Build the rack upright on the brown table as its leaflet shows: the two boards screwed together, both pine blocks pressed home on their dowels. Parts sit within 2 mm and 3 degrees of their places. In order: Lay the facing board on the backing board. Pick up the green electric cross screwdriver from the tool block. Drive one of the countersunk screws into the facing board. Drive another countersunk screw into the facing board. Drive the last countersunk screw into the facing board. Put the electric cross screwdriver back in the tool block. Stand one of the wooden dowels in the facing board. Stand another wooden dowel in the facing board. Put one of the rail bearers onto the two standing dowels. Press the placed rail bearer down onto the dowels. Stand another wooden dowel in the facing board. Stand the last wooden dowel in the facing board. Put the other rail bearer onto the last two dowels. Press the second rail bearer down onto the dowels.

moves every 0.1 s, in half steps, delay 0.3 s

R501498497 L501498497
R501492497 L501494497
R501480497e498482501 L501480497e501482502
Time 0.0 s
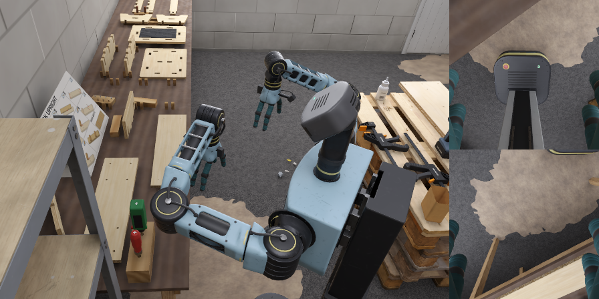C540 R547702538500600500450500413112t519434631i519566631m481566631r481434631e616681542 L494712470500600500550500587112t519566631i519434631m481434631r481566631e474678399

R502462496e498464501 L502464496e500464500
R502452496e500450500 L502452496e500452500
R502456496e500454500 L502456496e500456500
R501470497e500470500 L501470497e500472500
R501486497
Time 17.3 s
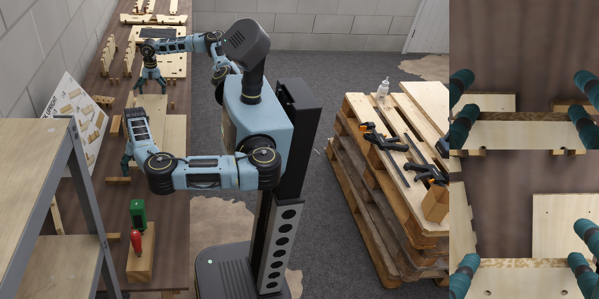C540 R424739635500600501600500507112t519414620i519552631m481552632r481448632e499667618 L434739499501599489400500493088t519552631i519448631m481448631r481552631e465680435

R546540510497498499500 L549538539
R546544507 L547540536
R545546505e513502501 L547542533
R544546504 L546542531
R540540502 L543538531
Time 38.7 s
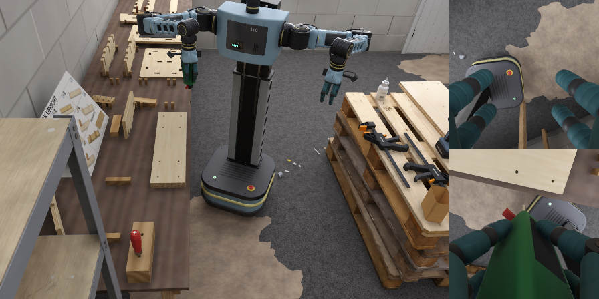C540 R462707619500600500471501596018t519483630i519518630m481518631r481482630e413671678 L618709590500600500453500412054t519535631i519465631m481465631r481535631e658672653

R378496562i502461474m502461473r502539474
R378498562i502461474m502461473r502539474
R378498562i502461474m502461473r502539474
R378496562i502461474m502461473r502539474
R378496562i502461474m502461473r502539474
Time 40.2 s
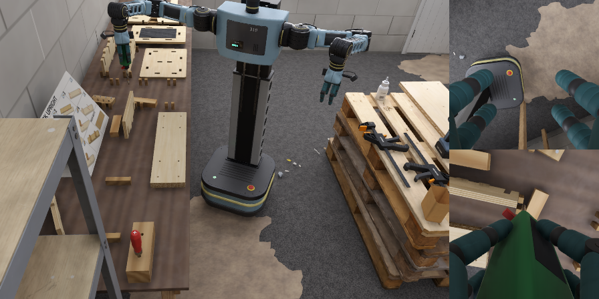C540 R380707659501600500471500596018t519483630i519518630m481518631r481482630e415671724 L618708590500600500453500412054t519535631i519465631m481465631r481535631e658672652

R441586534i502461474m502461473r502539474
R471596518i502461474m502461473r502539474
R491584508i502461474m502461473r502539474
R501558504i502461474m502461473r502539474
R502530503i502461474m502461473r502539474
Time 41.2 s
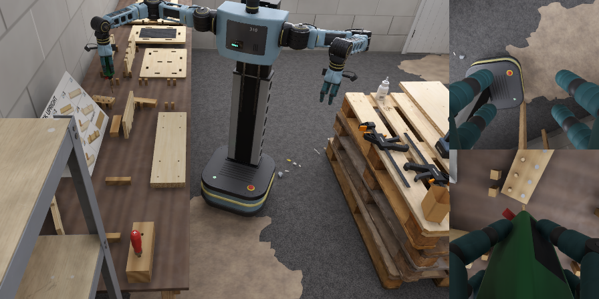C540 R362729668500600500471500596018t519483630i519518630m481518631r481482630e415671724 L618708590500600500453500412054t519535631i519465631m481465631r481535631e658672652

Ri503461474m503461473r503539474
R504494499i503461474m503461473r503539474
Ri503461474m503461473r503539474
Ri503461474m503461473r503539474
Ri503461474m503461473r503539474
Ri503461474m503461473r503539474
Ri503461474m503461473r503539473
Ri503461474m503461473r503539473
Ri503461474m503461473r503539474
Ri503461474m503461473r503539474
Ri503461474m503461473r503539474
Rt499524489i503461474m503461473r503539474
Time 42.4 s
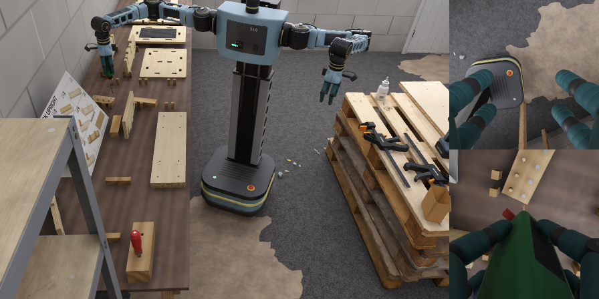C540 R363729668500600500471500596018t519483630i519518630m481518631r481482630e415671724 L618708590500600500453500412054t519535631i519465631m481465631r481535631e658672652

Ri503461474m503461473r503539474
R496504501i503461474m503461473r503539474
R483514497i503461474m503461473r503539474
R482522495i503461474m503461473r503539474
R488522496i503461474m503461473r503539474
R496520501i503461474m503461473r503539474
R501518502i503461474m503461473r503539474
R502512503i503461474m503461473r503539474
Ri503461474m503461473r503539474
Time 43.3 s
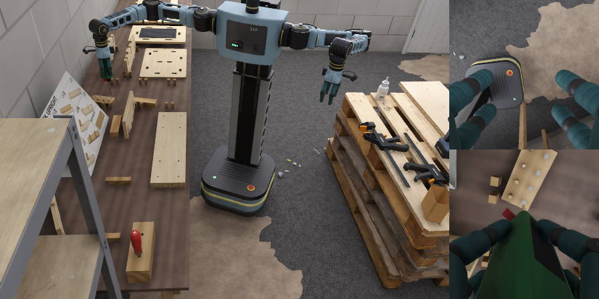C540 R359733667501600500471500596018t519483630i519518630m481518631r481482630e414672721 L617708590500600500453500412054t519535631i519465631m481465631r481535631e658672652

Ri503461475m503461474r503539474
Ri503461475m503461474r503539474
Ri503461474m503461473r503539474
Ri503461474m503461473r503539474
Ri503461474m503461473r503539473
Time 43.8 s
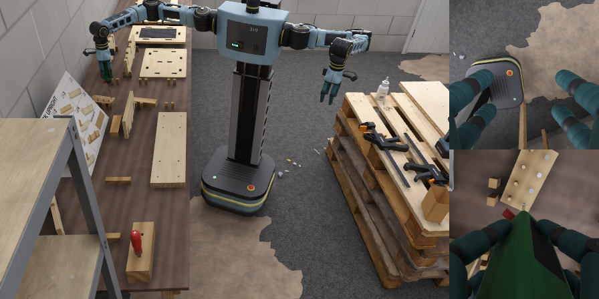C540 R360735667500600500471500596018t519483630i519517630m481517630r481482630e414672721 L618708590500600500453500412054t519535631i519465631m481465631r481535631e658672652

Ri503461474m503461473r503539473
Ri503461474m503461473r503539473
Ri503461474m503461473r503539473
Ri503461474m503461473r503539473
Ri503461474m503461473r503539473
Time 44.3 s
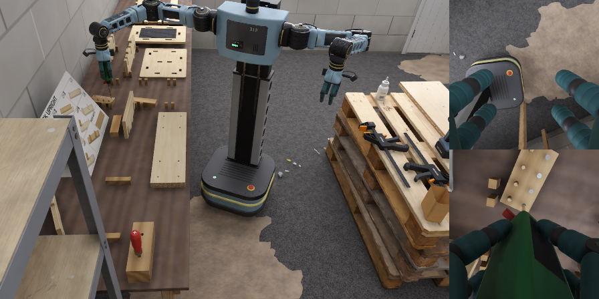C540 R359735667500600500471500596018t519483630i519517630m481517630r481482630e414672721 L618708590500600500453500412054t519535631i519465631m481465631r481535631e658672652

Ri503461474m503461473r503539473
Ri503461474m503461473r503539473
Ri503461474m503461473r503539473
Ri503461474m503461473r503539473
Ri503461474m503461473r503539473
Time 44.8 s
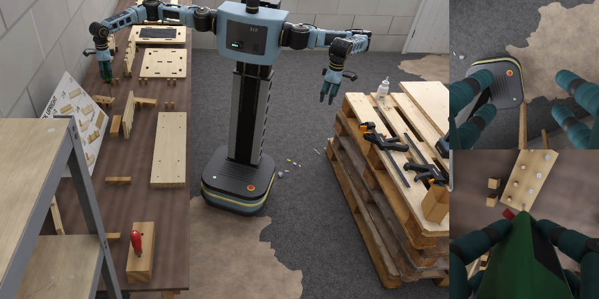C540 R359735667500600500471500596018t519483630i519517630m481517630r481482630e414672721 L618708590500600500453500412054t519535631i519465631m481465631r481535631e658672652

Ri503461474m503461473r503539473
Ri503461474m503461473r503539473
Ri503461474m503461473r503539473
Ri503461474m503461473r503539473
Ri503461474m503461473r503539473
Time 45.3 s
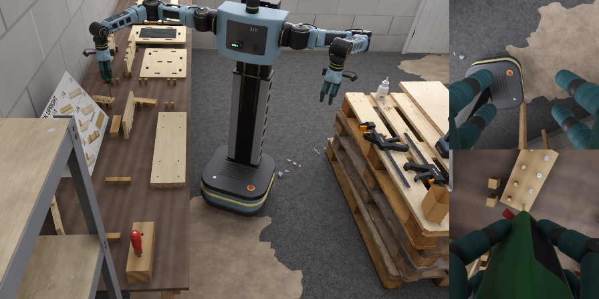C540 R359735667500600500471500596018t519483630i519517630m481517630r481482630e414672721 L618708590500600500453500412054t519535631i519465631m481465631r481535631e658672652

Ri503461474m503461473r503539473
Ri503461474m503461473r503539473
Ri503461474m503461473r503539473
Ri503461474m503461473r503539473
Ri503461474m503461473r503539473
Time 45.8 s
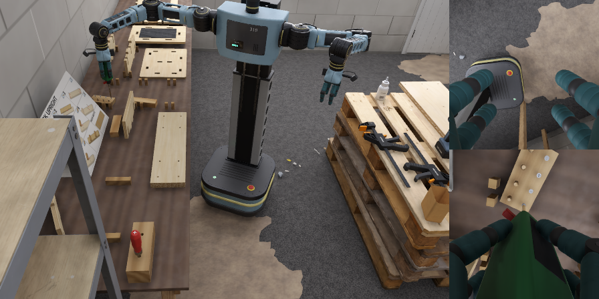C540 R359735667500600500471500596018t519483630i519517630m481517630r481482630e414672721 L618708590500600500453500412054t519535631i519465631m481465631r481535631e658672652

Ri503461474m503461473r503539473
Ri503461474m503461473r503539473
Ri503461474m503461473r503539473
Ri503461474m503461473r503539473
R501484502i503461474m503461473r503539473
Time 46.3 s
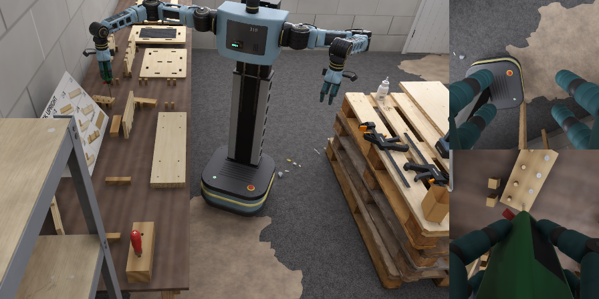C540 R359735667500600500471500596018t519483630i519517630m481517630r481482630e414672721 L618708590500600500453500412054t519535631i519465631m481465631r481535631e658672652

R503462501i503461474m503461473r503539473
R510444500i503461474m503461473r503539473
R524438500i503461474m503461473r503539473
R556444500i503461474m503461473r503539473
R591454498i503461474m503461473r503539473e520494550
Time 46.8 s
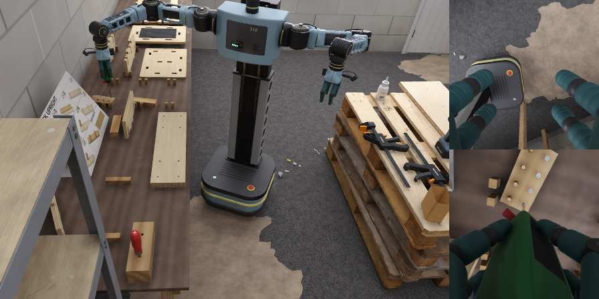C540 R359732667500600500471500596018t519483630i519517630m481517630r481482630e414672721 L617708590500600500453500412054t519535631i519465631m481465631r481535631e658672652

R619462496i503461474m503461473r503539473e526498560
R633466496i503461474m503461473r503539473
R638470492i503461474m503461473r503539473
R639472487i503461474m503461473r503539473
R637478473t498524489i503461474m503461473r503539474
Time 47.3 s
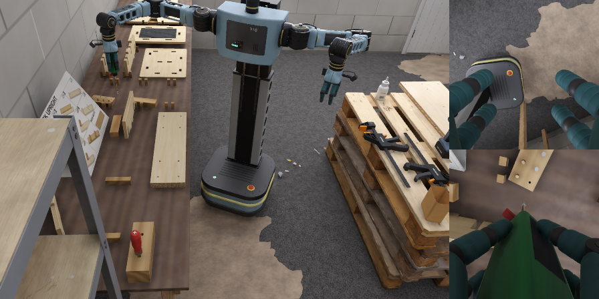C540 R375722666499600500471499596018t519483630i519517630m481517630r481482630e418670731 L618708590500600500453500412054t519535631i519465631m481465631r481535631e658671652

R635486460i503461474m503461473r503539474
R628496443i504461474m503461473r503539473
R620504427i504461474m503461473r503539473
R611510414i504461474m503461473r503539473
R603516407i504461474m503461473r503539473
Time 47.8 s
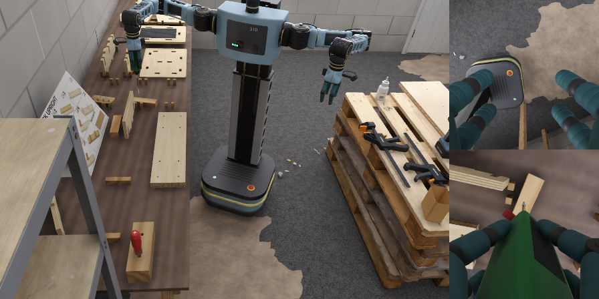C540 R404717661499600500471499596019t519483630i519517630m481517630r481482630e420669734 L618708590500600500453500412054t519535631i519465631m481465631r481535631e658671652

R597518404i504461474m503461473r503539473
R591520406i504461474m503461473r504539473
R578516419i504461474m504461473r504539473
R562512438i504461474m504461473r504539473
R541506464i504461474m504461473r504539473
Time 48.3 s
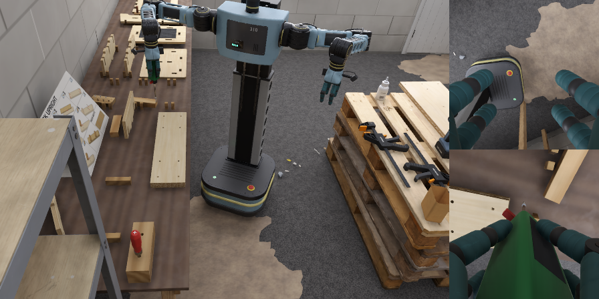C540 R428721640499600501471499596019t519483630i519517630m481518630r481482630e412672714 L618708590500600500453500412054t519535631i519465631m481465631r481535631e658671652

R521502485i504461474m504461473r504539473
Ri504461474m504461473r504539473
Ri504461474m504461473r504539473
Ri504461474m504461473r504539473
Ri504461474m504461473r504539473
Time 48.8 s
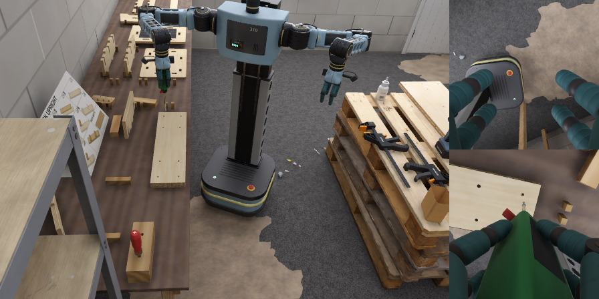C540 R436723631500600501471499596019t519483630i519517630m481518630r481482630e410674702 L618708590500600500453500412054t519535631i519465631m481465631r481535631e658671653

Ri504461474m504461473r504539473
Ri504461474m504461473r504539473
R499498503i504461474m504461473r504539473
Ri504461474m504461473r504539473
Ri504461474m504461473r504539473
R498498501i504461474m504461473r504539473
Ri504461474m504461473r504539473
Ri504461474m504461473r504539473
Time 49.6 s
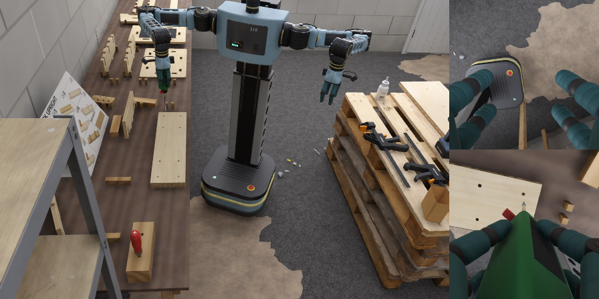C540 R436723631500600500471500596019t519483630i519517630m481518630r481482630e410674703 L618708590500600500453500412054t519535631i519465631m481465631r481535631e658671653

R498500501i504461474m504461473r504539473
R490510500i504461474m504461473r504539473
R483520497i504461474m504461473r504539473
R485524496i504461474m504461473r504539473
R491522497i504461474m504461473r504539473
R496518501i504461474m504461473r504539473
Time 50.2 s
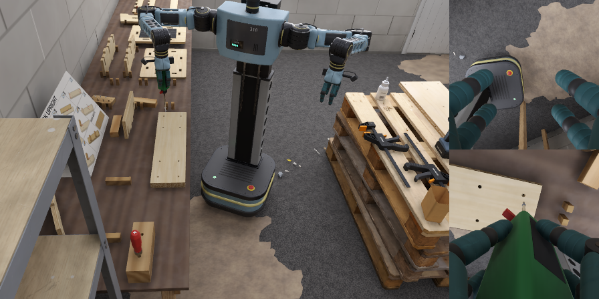C540 R435725631500600501471499596019t519483630i519517630m481518630r481482630e410675703 L618708590500600500453500412054t519535631i519465631m481465631r481535631e658671653

R499516503i504461474m504461473r504539473
R502518503i504461474m504461473r504539473
R502522503i504461474m504461473r504539473
R501526502i504461474m504461473r504539473
R499522503i504461474m504461473r504539473
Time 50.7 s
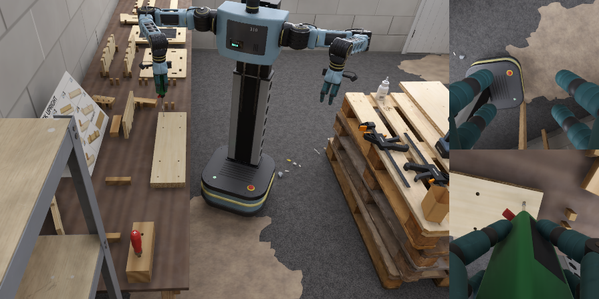C540 R433729630500600500471500596019t519483630i519517630m481518630r481482630e410676703 L618708590500600500453500412054t519535631i519465631m481465631r481535631e658671653

R499514503i504461474m504461473r504539473
Ri504461475m504461474r504539474
R498512501i504461475m504461474r504539474
Ri504461475m504461474r504539474
R498514501i504461475m504461474r504539474
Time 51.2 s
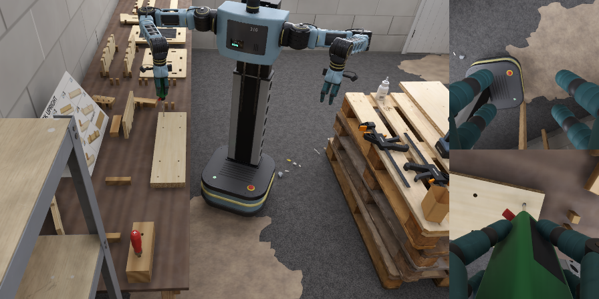C540 R434733630500600500471500596018t519483630i519517630m481517630r481482630e410676703 L618708590500600500453500412054t519535631i519465631m481465631r481535631e658671653

Ri504461475m504461474r504539474
Rt500527486i500462475m500461475r500539475
hold
hold
hold
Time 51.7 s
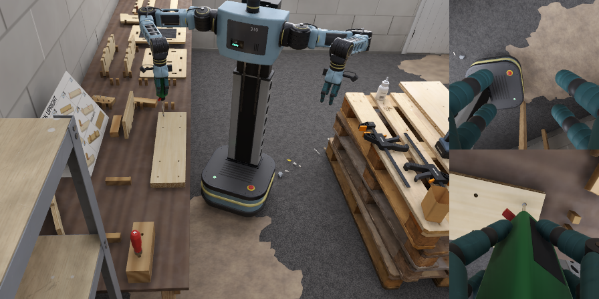C540 R434733630499600500471500596018t519483630i519517630m481517630r481482630e410676703 L618709590500600500453500412054t519535631i519465631m481465631r481535631e658671652

R499510503
hold
hold
hold
R498510501
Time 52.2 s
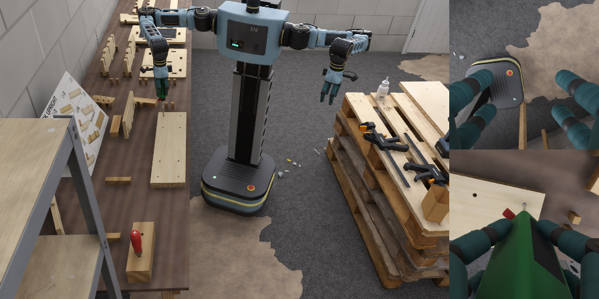C540 R434733630500600500471500596018t520483630i519517630m481517630r481482630e410677703 L618709590500600500453500412054t519535631i519465631m481465631r481535631e658671652

hold
R499510503
hold
hold
R498510501
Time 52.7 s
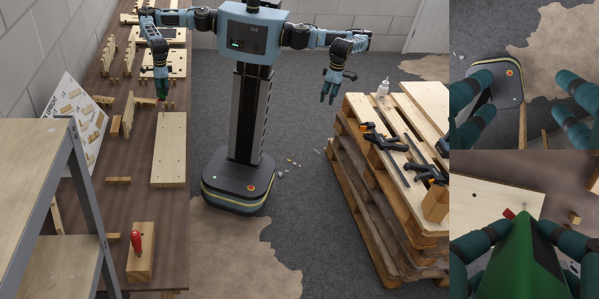C540 R434734630500600500471500596018t520483630i519517630m481517630r481482630e410677702 L618709590500600500453500412054t519535631i519465631m481465631r481535631e658671652

hold
hold
R499510503
hold
hold
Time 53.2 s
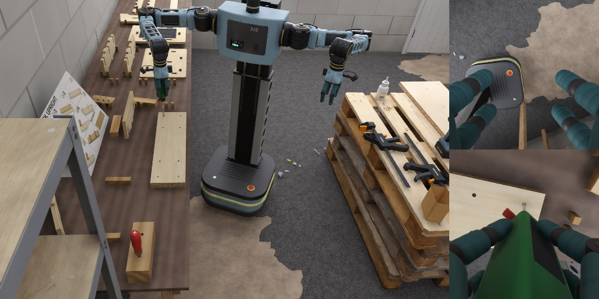C540 R434734630500600500471500596018t520483630i519517630m481517630r481482630e410677702 L618708590500600500453500412054t519535631i519465631m481465631r481535631e658671652

hold
R498510501
hold
hold
R499510503
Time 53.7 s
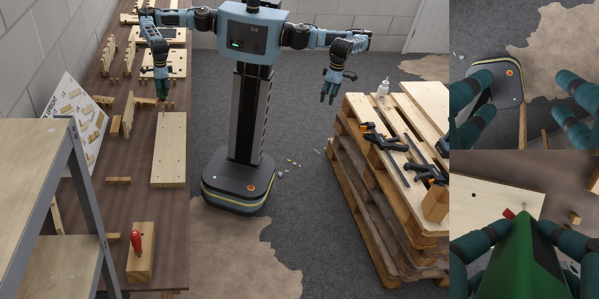C540 R434734630500600500471500596018t520483630i519517630m481517630r481482630e410677703 L618708590500600500453500412054t519535631i519465631m481465631r481535631e658671652

hold
hold
R498510501
hold
R498510501
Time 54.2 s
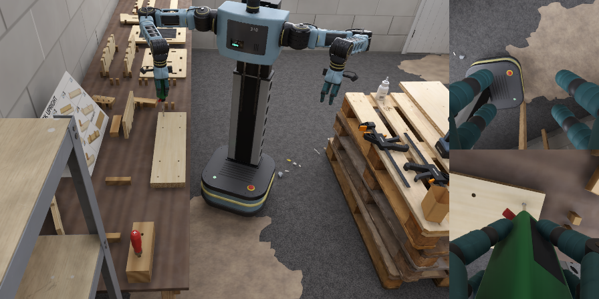C540 R434735630500600500471500596018t520483630i519517630m481517630r481482630e410677703 L618708590500600500453500412054t519535631i519465631m481465631r481535631e658671652

hold
hold
R499510503
hold
R499512503
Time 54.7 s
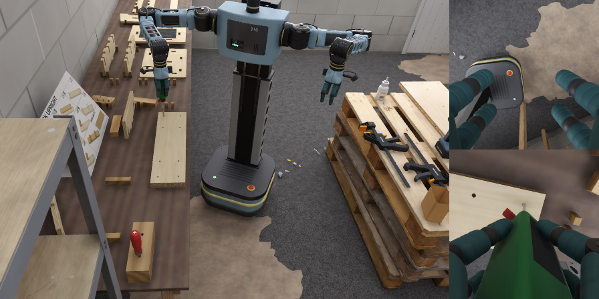C540 R434735630500600500471500596018t520483630i519517630m481517630r481482630e410677702 L618708590500600500453500412054t519535631i519465631m481465631r481535631e658671652

hold
hold
hold
R497512502
hold
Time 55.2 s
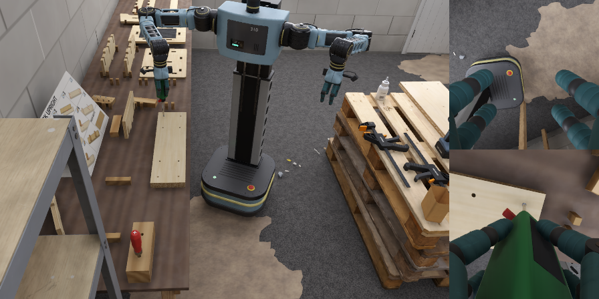C540 R434735630500600500471500596018t520483630i519517630m481517630r481482630e410677702 L618708590500600500453500412054t519535631i519465631m481465631r481535631e658671652

hold
hold
hold
R498512501
hold
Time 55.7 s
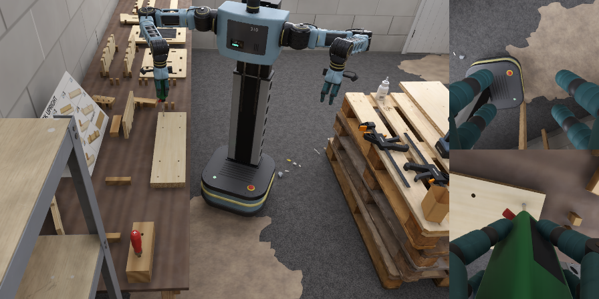C540 R434735630500600500471500596018t520483630i519517630m481517630r481482630e410677703 L618708590500600500453500412054t519535631i519465631m481465631r481535631e658671652

hold
R499512503
hold
hold
hold
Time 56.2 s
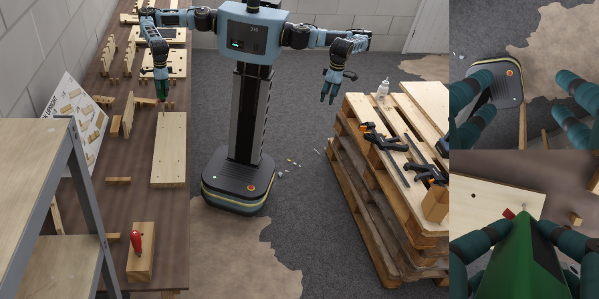C540 R434735630500600500471500596018t520483630i519517630m481517630r481482630e410677702 L618708590500600500453500412054t519535631i519465631m481465631r481535631e658671652

R497512502
hold
hold
hold
hold
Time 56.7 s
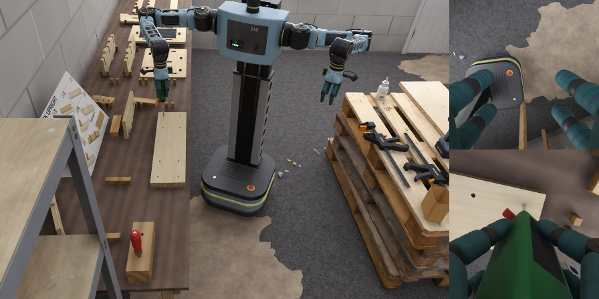C540 R434735630500600500470500596018t520483630i519517630m481517630r481483630e410677703 L618708590500600500453500412054t519535631i519465631m481465631r481535631e658671652

hold
R499512503
hold
hold
hold
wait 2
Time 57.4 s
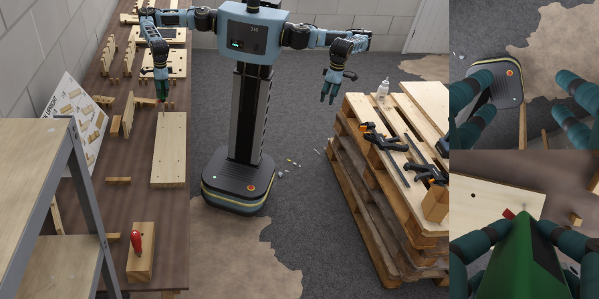C540 R434735630500600500470500595018t520483630i519517630m481517630r481483630e410677703 L618708590500600500453500412054t519535631i519465631m481465631r481535631e658671652

hold
hold
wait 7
R497510502
R497490502
R496466505
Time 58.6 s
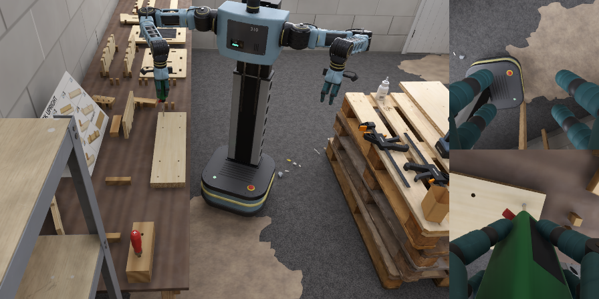C540 R434735630500600500470500595018t520483630i519517630m481517630r481482630e410677703 L618708590500600500453500412054t519535631i519465631m481465631r481535631e658671652

R485446517
R471438535
R447456564
R425476585
R411492600e530478613
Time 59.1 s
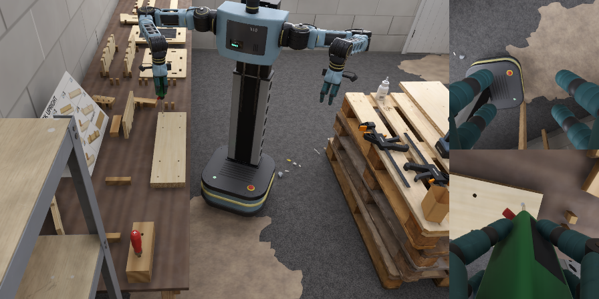C540 R431729632500600500471500596018t520483630i519517630m481517630r481482630e410675706 L618708590500600500453500412054t519535631i519465631m481465631r481535631e658671653

R406498604e536484609
R403498599
R398498592
R389500582
R381502570
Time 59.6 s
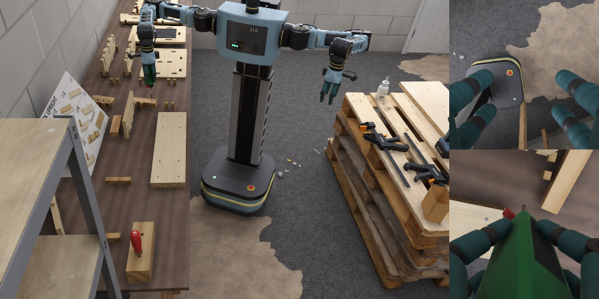C540 R413726652500600500471500596018t520483630i519517630m481517630r481482630e417670728 L618708590500600500453500412054t519535631i519465631m481465631r481535631e658672652

R374502553
R369504539
R364504525
R363504517
R367504512
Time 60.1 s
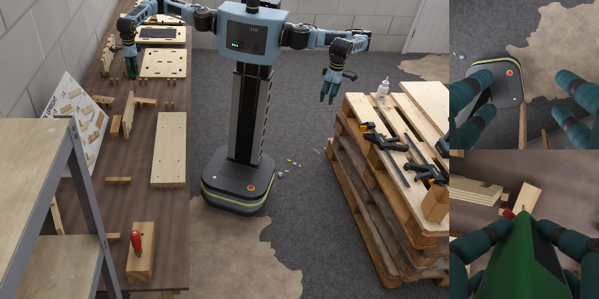C540 R384727667501600500471500596018t520483630i519517630m481517630r481482630e420669735 L618708590500600500453500412054t519535631i519465631m481465631r481535631e658672652

R378504509
R401504508
R429502506
R461498503
hold
